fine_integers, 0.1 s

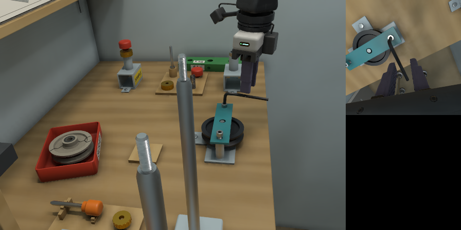R 711 40 109, 5 2 -100, 14 -99 -1, 26. Base. Camera 458 613 421, 54 -66 -52, -80 -59 -8
71134,4045,10946,-31175,-2209,-755,2600,0,0,0

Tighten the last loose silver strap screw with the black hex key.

72712,5394,9900,-30929,-4348,-1327,2600,-6,16,6
